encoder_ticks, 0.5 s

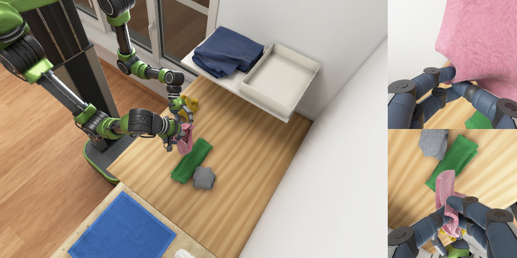R joints -10 36 103 35 -95 162, 632 -22 364, 3 25 -97, -66 -72 -21, 0, tips 0 -5 145, 12 2 146, -12 5 147. L joints 3 -8 122 39 -81 14, 580 136 238, 94 -25 -25, -35 -64 -68, 0, tips 0 8 143, 12 -4 146, -12 5 143. Torso joints 672. Base. Camera 961 -372 1241, -30 43 -85, 77 64 5
1929,2456,3223,2441,966,3897,0,0,-5,145,12,2,146,-12,5,147,2079,1958,3436,2495,1132,2206,0,0,8,143,12,-4,146,-12,5,143,672,0,0,2048

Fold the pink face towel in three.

1906,2520,3203,2415,885,3856,0,0,25,125,12,-21,133,-12,-20,132,2085,1967,3324,2747,1151,2223,0,0,-17,127,12,18,133,-12,21,133,672,0,0,2048
